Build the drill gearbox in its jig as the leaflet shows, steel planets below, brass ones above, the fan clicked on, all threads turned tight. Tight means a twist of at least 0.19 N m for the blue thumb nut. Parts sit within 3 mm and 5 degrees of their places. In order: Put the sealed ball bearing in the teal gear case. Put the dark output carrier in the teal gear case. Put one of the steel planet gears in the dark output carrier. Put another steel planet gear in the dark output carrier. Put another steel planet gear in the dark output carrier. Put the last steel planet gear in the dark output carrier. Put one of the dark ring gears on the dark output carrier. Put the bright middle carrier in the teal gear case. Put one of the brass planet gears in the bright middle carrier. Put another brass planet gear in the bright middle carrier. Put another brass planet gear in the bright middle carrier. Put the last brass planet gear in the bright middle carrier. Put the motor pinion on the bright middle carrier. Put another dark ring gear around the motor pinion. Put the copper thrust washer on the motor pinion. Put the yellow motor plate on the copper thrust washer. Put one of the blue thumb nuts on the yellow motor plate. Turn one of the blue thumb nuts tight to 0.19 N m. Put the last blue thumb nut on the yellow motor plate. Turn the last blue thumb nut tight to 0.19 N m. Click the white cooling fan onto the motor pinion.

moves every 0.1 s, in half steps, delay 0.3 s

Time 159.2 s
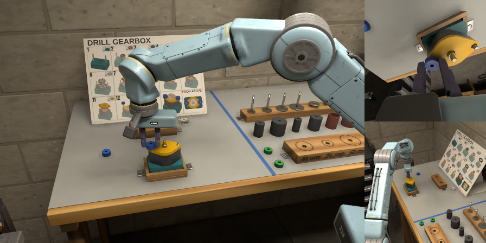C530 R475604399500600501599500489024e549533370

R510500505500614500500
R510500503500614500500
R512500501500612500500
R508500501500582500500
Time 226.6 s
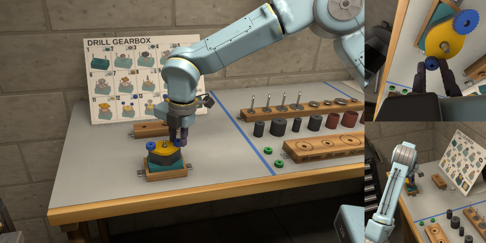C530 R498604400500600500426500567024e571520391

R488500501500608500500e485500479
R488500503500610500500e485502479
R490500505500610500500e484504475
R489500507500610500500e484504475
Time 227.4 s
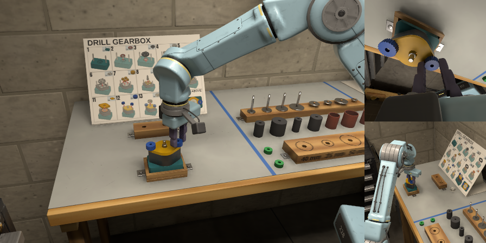C530 R494604400499600500574500567024e565519379

R501500512500614500500e486504475
R505500512500614500500
R507500511500616500500
R509500509500616500500
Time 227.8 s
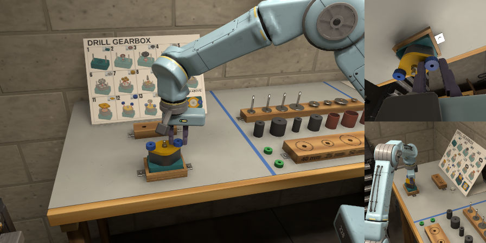C530 R493604403499600500599501486024e561520373

R510500507500614500500
R512500503500614500500
R512500501500606500500
R508500501500576500500
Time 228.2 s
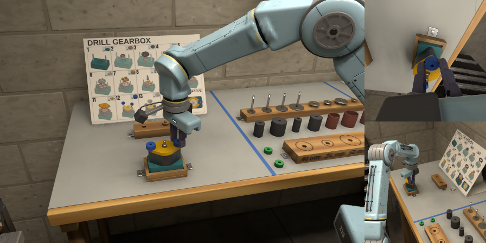C530 R494605405499600501552501415024e559521367

R504500498500542500510
R502500500500518500506
hold
hold
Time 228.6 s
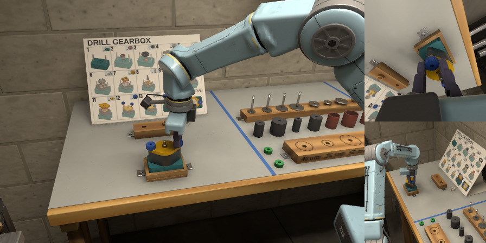C530 R496605405499600501485501401023e557521360

R500500500500496500500
R500500502500486500500
R498500504500466500500
R492500503500432498500
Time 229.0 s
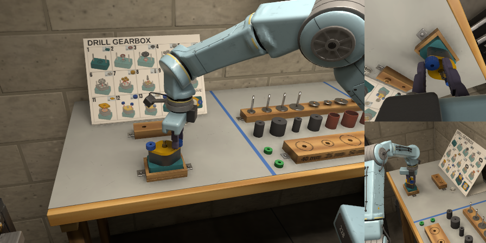C530 R497605405499600501472501404030e556522359

R488500501500402498500e509498539
R486500497500390500500
R488498495498388500500
R489500489500390500500
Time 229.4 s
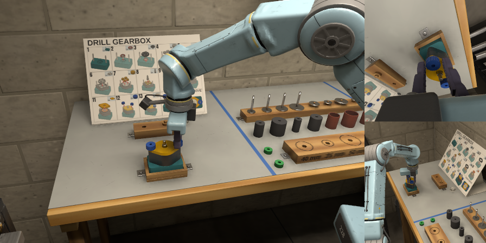C530 R496605406500600501501501400030e557521362

R491500489500388500500
R495500488500388500500
R497500488500388500500
R499500486500388500500
